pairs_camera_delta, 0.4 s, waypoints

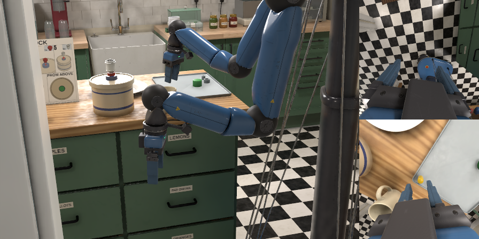R -36 -181 2034, -12 90 43, 55 -30 78, 40. L -69 151 1341, -2 94 34, 10 -34 94, 94. Base. Camera 638, -3 -94 -35

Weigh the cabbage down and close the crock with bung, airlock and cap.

R: position x=+1 y=+18 z=+9 rotation rx=-4.0 ry=+2.4 rz=-5.8 | L: position x=+0 y=+0 z=+0 | base forward=+0 left=+0 turn_left=+0.0
